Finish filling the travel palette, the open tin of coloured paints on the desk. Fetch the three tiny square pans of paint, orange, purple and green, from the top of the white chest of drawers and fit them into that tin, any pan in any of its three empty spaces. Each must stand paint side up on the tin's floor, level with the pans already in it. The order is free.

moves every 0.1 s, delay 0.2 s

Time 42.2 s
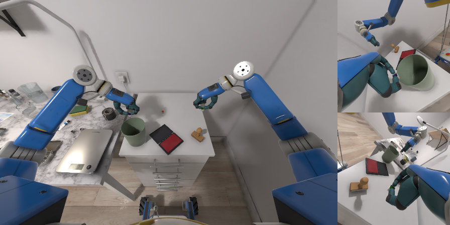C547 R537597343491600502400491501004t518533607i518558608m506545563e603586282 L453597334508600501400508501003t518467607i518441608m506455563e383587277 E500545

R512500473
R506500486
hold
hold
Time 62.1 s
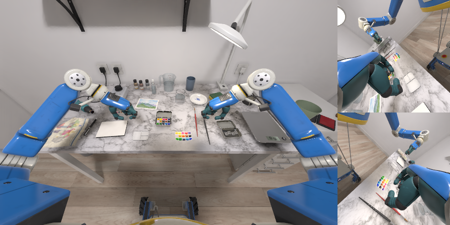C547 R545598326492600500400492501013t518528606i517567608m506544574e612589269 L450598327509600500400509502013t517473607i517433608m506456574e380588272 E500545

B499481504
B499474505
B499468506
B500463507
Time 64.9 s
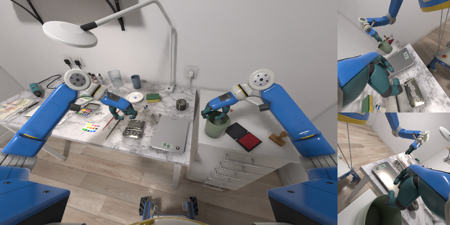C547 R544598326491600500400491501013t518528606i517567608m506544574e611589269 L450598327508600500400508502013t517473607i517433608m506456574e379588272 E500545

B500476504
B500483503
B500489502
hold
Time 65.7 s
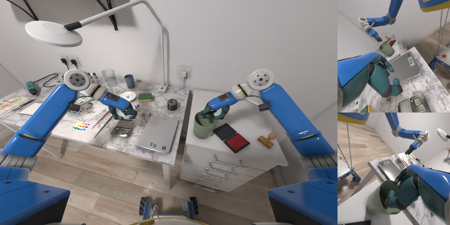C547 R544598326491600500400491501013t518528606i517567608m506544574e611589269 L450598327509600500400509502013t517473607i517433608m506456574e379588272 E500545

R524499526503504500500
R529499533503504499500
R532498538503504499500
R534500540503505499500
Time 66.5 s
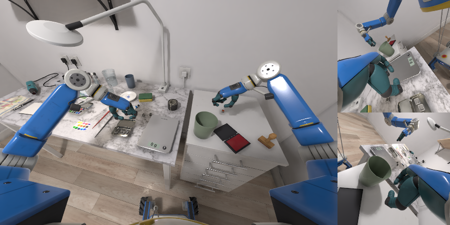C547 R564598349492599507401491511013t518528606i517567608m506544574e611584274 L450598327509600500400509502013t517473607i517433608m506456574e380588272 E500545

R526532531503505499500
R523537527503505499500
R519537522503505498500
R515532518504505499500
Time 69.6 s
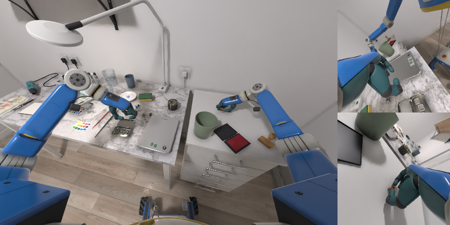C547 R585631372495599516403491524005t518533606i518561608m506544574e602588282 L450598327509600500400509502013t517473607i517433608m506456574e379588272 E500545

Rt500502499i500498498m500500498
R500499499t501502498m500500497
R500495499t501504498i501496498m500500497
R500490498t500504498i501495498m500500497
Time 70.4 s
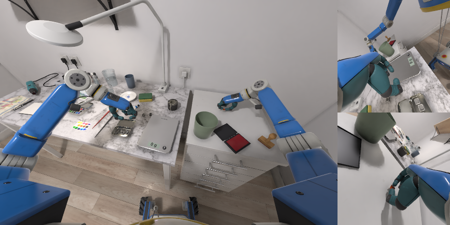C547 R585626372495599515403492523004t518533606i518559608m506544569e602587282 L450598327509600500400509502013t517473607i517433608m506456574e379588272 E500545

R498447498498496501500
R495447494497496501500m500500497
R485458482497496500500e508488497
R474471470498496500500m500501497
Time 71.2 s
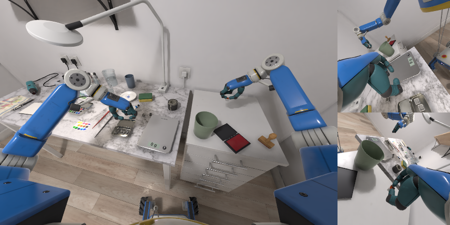C547 R574597360494599509401493513004t518533607i518559609m507545563e607578282 L450598327509600500400509502013t517473607i517433608m506456574e380588272 E500545

R463499457497496501500
R464499458497496501500
R465500459497496501500
R466500461498496502500
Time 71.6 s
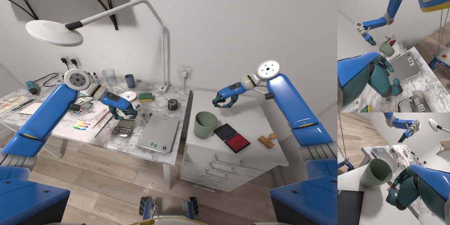C547 R559597343493600505401493508004t518533607i518559609m507545563e611585274 L450598327509600500400509502013t517473607i517433608m506456574e380588272 E500545

R471499466498496502500
R477499472497496501500
R486499483
hold
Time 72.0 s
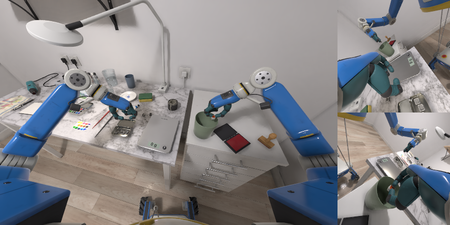C547 R546597328492600502400492503004t518533607i518559609m507545563e612589269 L450598327509600500400509502013t517473607i517433608m506456574e380588272 E500545

hold
hold
hold
hold
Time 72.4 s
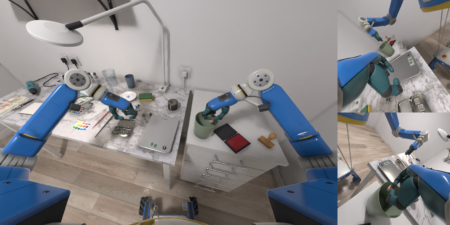C547 R544597325492600500400492502004t518533607i518559609m507545563e612590269 L450598327509600500400509502013t517473607i517433608m506456574e380588272 E500545

hold
B500505499
B500512498
B501519497
B501525496
B501531494
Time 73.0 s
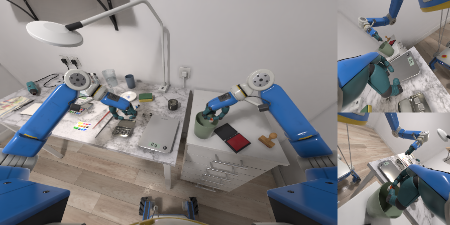C547 R543598325491600500400491502004t518533607i518559609m507545563e609590269 L450598327508600500400508502013t517473607i517433608m506456574e377588272 E500545

B501536493
B502541493
B502546492
B502551491
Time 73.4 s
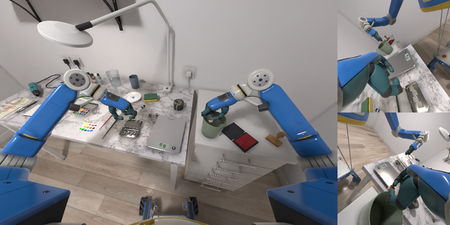C547 R543597325491600500400491502004t518533607i518559609m507545563e608590269 L450598327509600500400509502013t517473607i517433608m506456574e377588272 E500545

B502556490
B503560489
B503562489
B503565488
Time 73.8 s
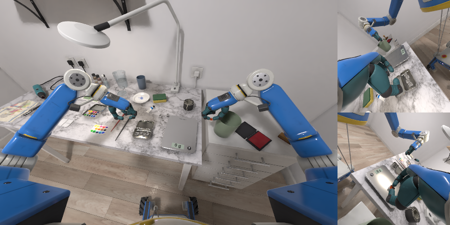C547 R543598325491600500400491502004t518533607i518559609m507545563e607590269 L450598327508600500400508502013t517473607i517433608m506456574e375588273 E500545

B503567488
B503571487
B503572487
B503573487
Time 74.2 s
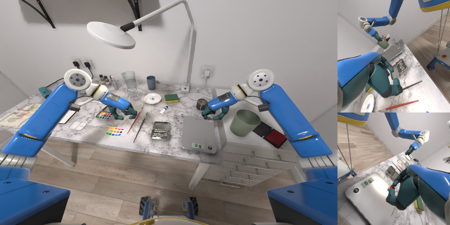C547 R543597325491600500400491502004t518533607i518559609m507545563e607590269 L450598327509600500400509502013t517473607i517433608m506456574e376588273 E500545

B503573487
B503573487
B503571487
B503570488
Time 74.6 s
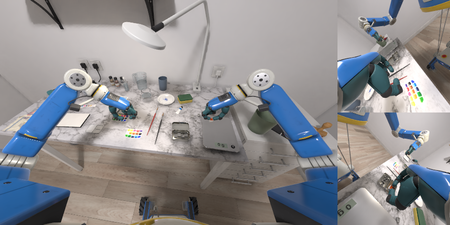C547 R543597325491600500400491502004t518533607i518559609m507545563e607590269 L450598327509600500400509502013t517473607i517433608m506456574e375588273 E500545

B503567488
B503565488
B503563489
B502559490
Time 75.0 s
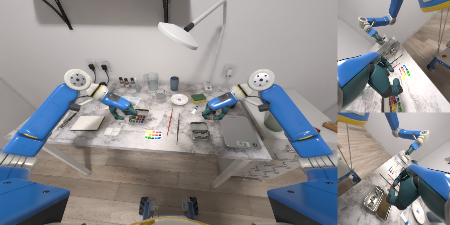C547 R544597325492600500400492502004t518533607i518559609m507545563e612590269 L451598327509600500400509502013t517473607i517433608m506456574e380588272 E500545

B502555490
B502551491
B502546492
B502541492
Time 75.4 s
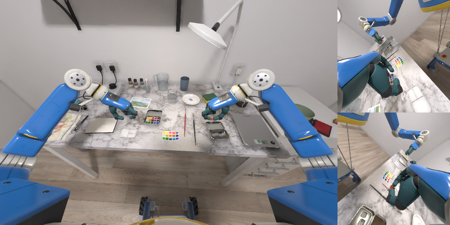C547 R544597325492600500400492502004t518533607i518559609m507545563e612590269 L451598327509600500400509502013t517473607i517433608m506456574e380588272 E500545

B502536493
B501530495
B500524496
B500519497
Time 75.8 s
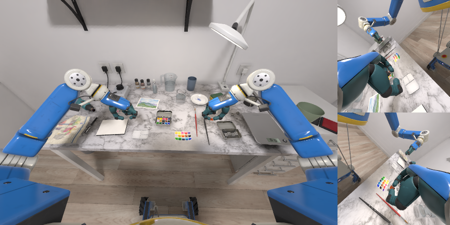C547 R544597325492600500400492502004t518533607i518559609m507545563e612590269 L451598327509600500400509502013t517473607i517433608m506456574e381588272 E500545

B501512498
B501506499
hold
hold
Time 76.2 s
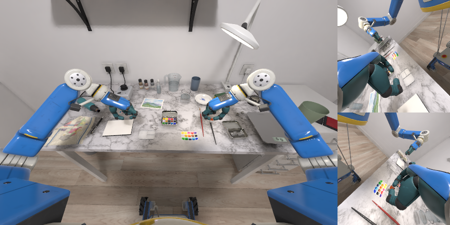C547 R544597325492600500400492502004t518533607i518559609m507545563e613590269 L451598327509600500400509502013t517473607i517433608m506456574e381588273 E500545

hold
Rt499506497i502493496
hold
hold
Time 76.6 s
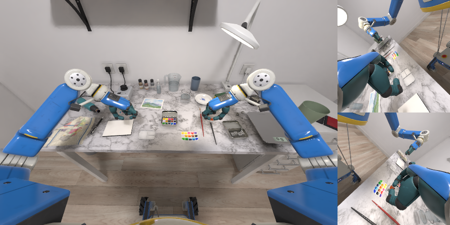C547 R544597325491600500400491502004t518533607i518559609m507545563e612590269 L450598327509600500400509502013t517473607i517433608m506456574e380588272 E500545

hold
R491503504500501499500
R481508509500502497500
R471513515501502496500
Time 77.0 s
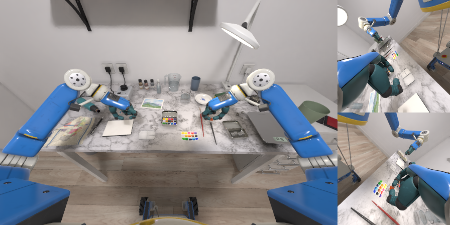C547 R544597325492600500400492502004t517533607i519558608m507545563e612590269 L450598327509600500400509502013t517473607i517433608m506456574e380588272 E500545

R465516519501503496500
R460519521501503497500
R457520522501503497500
R456521523501503497500
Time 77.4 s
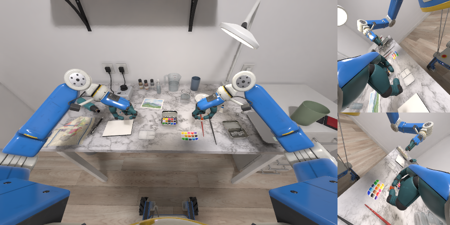C547 R533603331496600500400496505004t517533607i519558608m507545563e605591276 L450598327509600500400509502013t517473607i517433608m506456574e380588272 E500545

R456521523501502497500
R458521522501502496500
R461520521502503496500
R467519517502503497500
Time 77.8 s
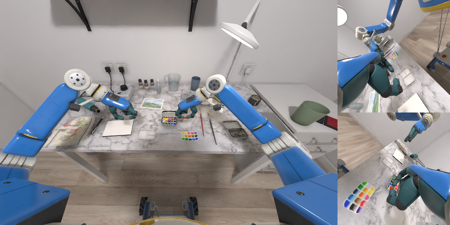C547 R516612341501600500400501508004t517533607i519558608m507545563e592593287 L450598327509600500400509502013t517473607i517433608m506456574e380588272 E500545

R473517514502503497500
R481514510501503497500
R486510507501503497500
R493505503
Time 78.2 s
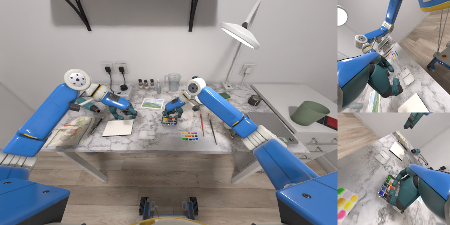C547 R503620348506600501401506511004t517533607i519558608m507545563e579593294 L450598327509600500400509502013t517473607i517433608m506456574e380588272 E500545

hold
hold
Rt502506497
hold
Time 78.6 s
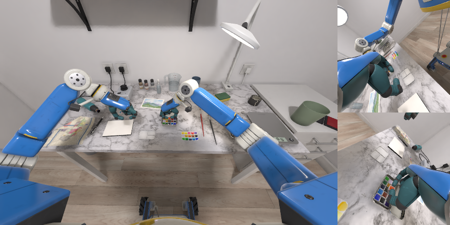C547 R498624351510600501401509514004t517533607i519558608m507545563e576593296 L450598327509600500400509502013t517473607i517433608m506456574e380588272 E500545

R501500499
R500502499499500500500
R500503498498501500500
R500503499
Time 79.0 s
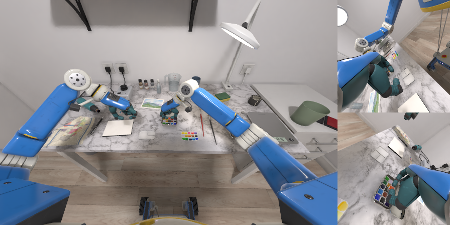C547 R498624351510600502401509514004t518533607i519558608m507545563e576593295 L450598327509600500400509502013t517473607i517433608m506456574e380588272 E500545

R501502499
hold
hold
hold
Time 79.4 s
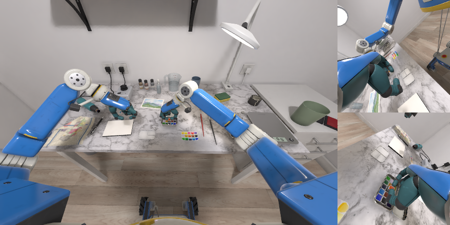C547 R498626351510600500402510515004t518533607i519558608m507545563e575594295 L450598327509600500400509502013t517473607i517433608m506456574e380588272 E500545

R500500499500495498500i500494497
R499501499500491497500
R499500498500493497500
R499500498
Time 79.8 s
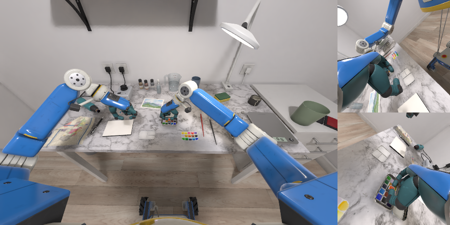C547 R498626351511599500401511513004t518533607i519558608m507545563e575593296 L450598327509600500400509502013t517473607i517433608m506456574e380588272 E500545

hold
R500499499
R501499499500500501500
R501500499499500502500
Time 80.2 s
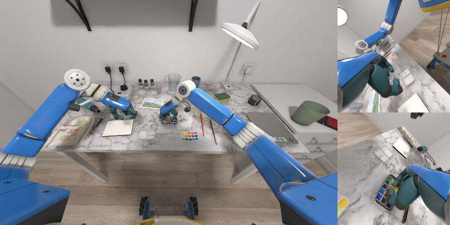C547 R498627350513599500401513507004t519533607i518558608m507545563e573592297 L450598327509600500400509502013t517473607i517433608m506456574e380588272 E500545

R502500500498500502500
R502500500498500503500
R501500500497500503500
R501500500496500504500
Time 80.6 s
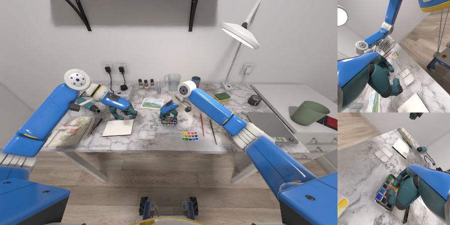C547 R498627351511599499401511506004t519533607i518558608m507545563e573593297 L450598327509600500400509502013t517473607i517433608m506456574e380588272 E500545

R502499500497500504500
R502499500497500504500
R502499500497500503500
R501499499497500503500
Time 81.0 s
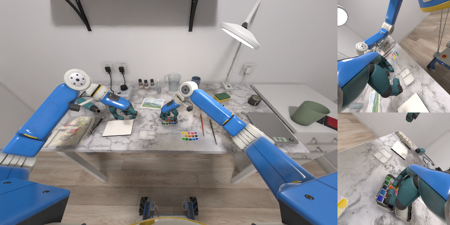C547 R498627351506600494400506506004t519533607i518558608m507545563e573594296 L450598327509600500400509502013t517473607i517433608m506456574e380588272 E500545

R501499499498500502500
R501499500499500502500
R501499500499500501500
hold
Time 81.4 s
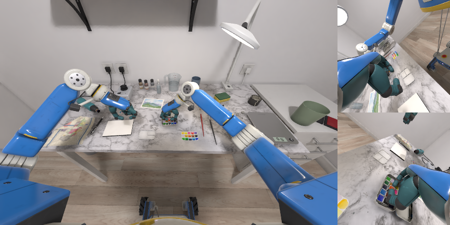C547 R498628351502600490400503506004t519533607i518558608m507545563e573594296 L450598327509600500400509502013t517473607i517433608m506456574e380588272 E500545

hold
Rt500505497i501496498
Rt500502499i500498499
Rt500499500i500501500
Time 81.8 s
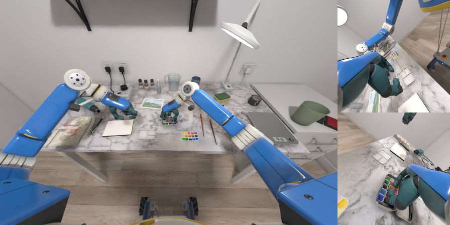C547 R498628351501599490400502506004t519533607i518558608m507545563e572594296 L450598327509600500400509502013t517473607i517433608m506456574e380588272 E500545

Rt500497500i500502500
Rt500498500i500502500
Rt500501500i500503500m500499504
R501497499t499502500m500499506
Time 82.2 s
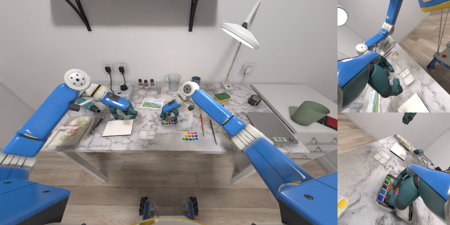C547 R498628351502599490400502506007t519531607i518560608m507545563e572594296 L450598327509600500400509502013t517473607i517433608m506456574e380588272 E500545

R501492499m500500506
R501484499t499495500i499505499m500500506
R504475498m500500505
R511468497m500500504
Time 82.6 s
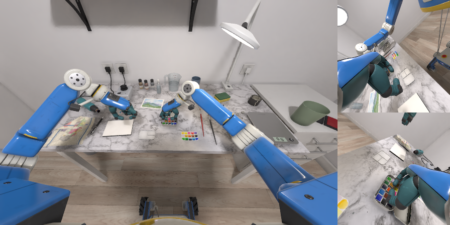C547 R498627351501599490400502506006t518532607i518562608m507544568e572594296 L450598327509600500400509502013t517473607i517433608m506456574e380588272 E500545

R527469494t500499499
R542474491
R549480490
R546484491
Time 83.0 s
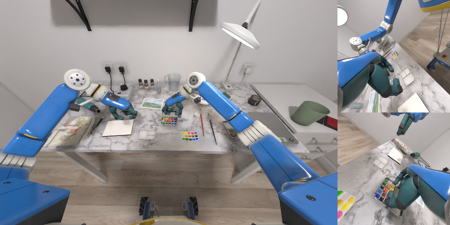C547 R505614349502599490400502506013t518527606i517567607m507544574e577590297 L450598327509600500400509502013t517473607i517433608m506456574e380588272 E500545

R539487493
R531490494
R517493496
R507497498
